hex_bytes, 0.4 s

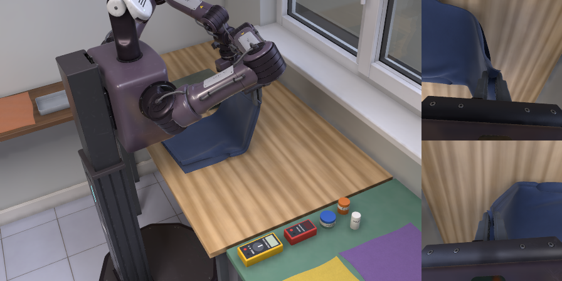R 96 936 1431, 8 99 13, -87 13 -48, 7. L 26 938 1559, 15 99 -1, 87 -13 48, 12. Base. Camera 1136, -5 61 79, 100 8 0

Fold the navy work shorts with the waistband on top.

8007E480D8227F97FEF0D80181380D800800800F0F792801800
